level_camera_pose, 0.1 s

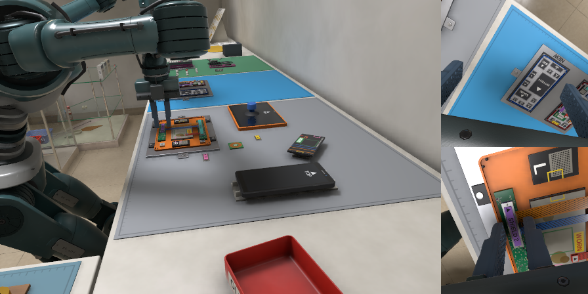R -177 296 818, -1 100 0, 99 1 12, 21. L -215 101 1067, 0 100 0, -46 0 89, 110. Base. Camera 1179, -2 42 91, 100 6 0
R456574454499600500599501512021 L446525517500600500454500589110 B500500500

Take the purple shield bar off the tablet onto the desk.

hold
